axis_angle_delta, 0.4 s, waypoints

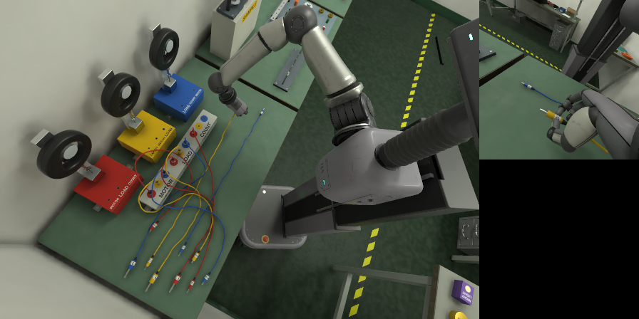R 351 -333 93, -6 -40 -92, -81 55 -19, 0, tips 14 29 90, 16 47 91, 6 38 54, -9 36 48. Base. Camera 474 205 891, -15 -36 -92, -99 -2 17

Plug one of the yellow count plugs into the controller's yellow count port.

position: 4.6 0.0 3.8; rotation: -0.15 -0.91 -0.38 29.3; gripper: 0.0; thumb: 0.1 0.4 -0.1; index: 0.0 -0.3 -0.2; middle: 0.0 0.0 0.0; ring: 0.0 -0.1 0.1
base: 0.0 0.0 0.0
